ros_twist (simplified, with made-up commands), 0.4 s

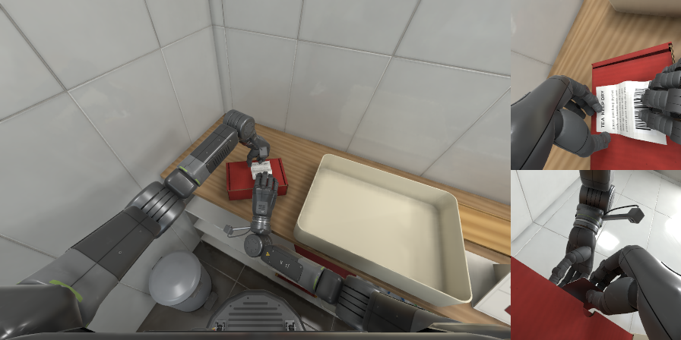R 498 -23 895, 98 -13 -14, 14 -2 99, 0, tips 15 42 124, 22 55 124, 4 56 125, -12 53 121, -27 54 109. L 579 1 886, -2 22 -97, -61 77 19, 32, tips 15 -22 124, 21 -68 125, 4 -72 125, -12 -72 122, -28 -74 109. Base. Head 0 50. Camera 69 0 1451, 64 0 -77, 0 -100 0

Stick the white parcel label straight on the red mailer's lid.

right_twist: {linear: {x: 0.000, y: 0.000, z: 0.004}, angular: {x: 0.00, y: 0.00, z: 0.00}}
right_gripper: {position: 0.025}
right_thumb: {thumb_x: -0.001, thumb_y: -0.044, thumb_z: 0.000}
right_index: {index_x: 0.000, index_y: 0.027, index_z: 0.002}
right_middle: {middle_x: 0.000, middle_y: 0.026, middle_z: 0.001}
right_ring: {ring_x: 0.000, ring_y: 0.026, ring_z: 0.001}
right_little: {little_x: 0.000, little_y: 0.023, little_z: 0.000}
left_twist: {linear: {x: -0.001, y: 0.000, z: 0.000}, angular: {x: 0.00, y: 0.00, z: 0.00}}
left_gripper: {position: 0.038}
left_thumb: {thumb_x: 0.000, thumb_y: 0.000, thumb_z: 0.000}
left_index: {index_x: 0.000, index_y: -0.006, index_z: 0.001}
left_middle: {middle_x: 0.000, middle_y: 0.000, middle_z: 0.000}
left_ring: {ring_x: 0.000, ring_y: 0.000, ring_z: 0.000}
left_little: {little_x: 0.000, little_y: 0.000, little_z: 0.000}
cmd_vel: {linear: {x: 0.000, y: 0.000}, angular: {z: 0.000}}
head: {pan: 0.00, tilt: 0.00}
